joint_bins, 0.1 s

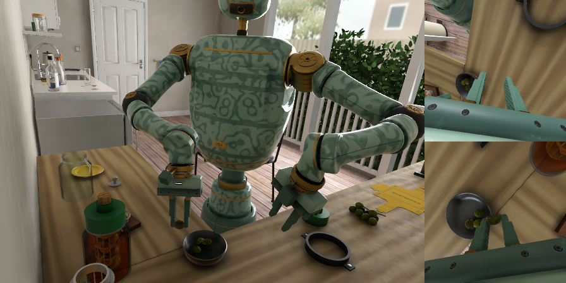R joints 66 3 -86 76 78 -86 -106, 478 73 877, 20 17 -96, 44 -89 -7, 24. L joints 51 65 -60 104 -119 97 -21, 393 307 936, -14 -31 -94, 39 86 -34, 35. Torso joints 384. Base. Camera 962 420 1304, -83 -46 -32, -50 86 7

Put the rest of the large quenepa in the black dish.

126 117 127 116 120 136 126 51 128 128 128 128 128 128 128 80 128 128 128 128
